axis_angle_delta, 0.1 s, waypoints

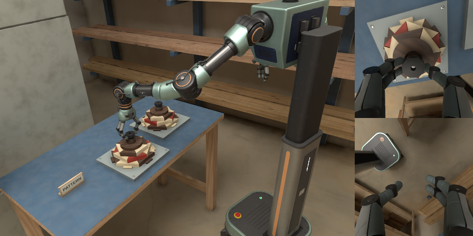R 361 -299 182, 0 0 -100, 86 -51 0, 48, tips 0 -33 146, 12 32 147, -12 32 147. L 414 657 147, 1 0 -100, 0 -100 0, 39, tips 0 29 145, 12 -28 146, -12 -28 146. Base. Camera -660 1133 883, 70 -50 -50, -61 -79 -6

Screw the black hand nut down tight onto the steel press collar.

right position: 0.0 0.0 0.0; rotation: 0.62 0.79 0.06 0.3; gripper: 4.7; thumb: 0.0 0.1 0.0; index: 0.0 0.0 0.0; middle: 0.0 0.0 0.0
left rotation: 0.01 0.00 -1.00 52.7; gripper: 2.5; thumb: 0.0 -1.2 -0.3; index: 0.0 0.8 -0.2; middle: 0.0 0.9 -0.2
base: 0.0 -0.1 0.0
